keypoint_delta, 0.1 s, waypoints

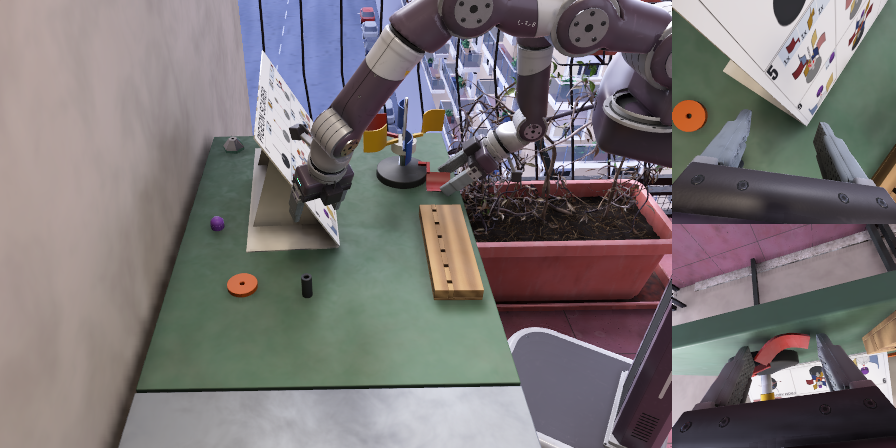R 249 760 1161, -73 68 6, -8 0 -100, 73. L -48 656 912, -19 91 37, 89 0 46, 74. Base. Camera 781, -1 61 79, 100 1 0

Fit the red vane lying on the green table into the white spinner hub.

R496504501500500499500500499 L500500501500500498500500498 B500500500
